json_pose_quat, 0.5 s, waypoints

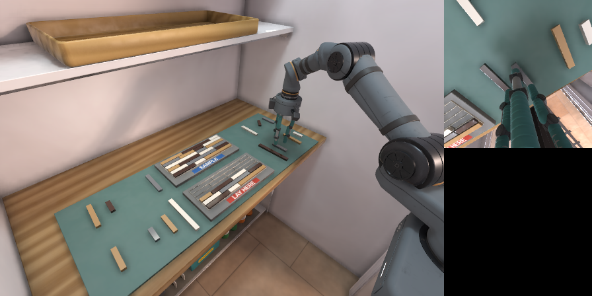R 619 -288 61, -1 2 -100, 9 -100 -2, 38. Camera 256 472 612, 54 -58 -61, -71 -70 4
{"arm": {"position": [0.619, -0.288, 0.061], "rotation": [0.010, -0.999, -0.043, 0.003], "gripper": 0.038}}

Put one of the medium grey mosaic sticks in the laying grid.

{"arm": {"position": [0.619, -0.304, 0.055], "rotation": [0.003, -1.000, 0.000, 0.004]}}
